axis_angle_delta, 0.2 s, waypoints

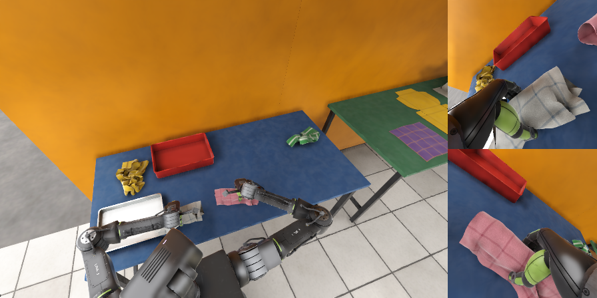R 405 -360 894, 1 1 -100, 97 -25 1, 47, tips 18 8 124, 21 74 125, 4 66 127, -12 67 121, -28 68 109. L 425 -32 878, 0 -1 -100, -99 12 0, 80, tips 16 3 124, 21 -93 125, 3 -92 125, -13 -90 121, -28 -89 109. Base. Camera -108 -64 1909, 62 -26 -74, -41 -91 -2

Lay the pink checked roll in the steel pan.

right position: 0.0 0.0 0.1; rotation: 0.87 -0.49 0.08 0.1; gripper: 3.2; thumb: -0.1 2.6 -0.3; index: 0.0 -1.1 -0.2; middle: 0.0 -1.2 -0.5; ring: 0.0 -0.1 0.0; little: 0.0 0.0 0.0
left position: 0.0 0.0 0.1; gripper: 6.6; thumb: -0.1 -2.5 0.1; index: 0.0 1.2 0.1; middle: 0.0 0.9 -0.1; ring: 0.0 0.4 0.0; little: 0.0 0.0 0.0
base: 0.1 0.8 -0.1
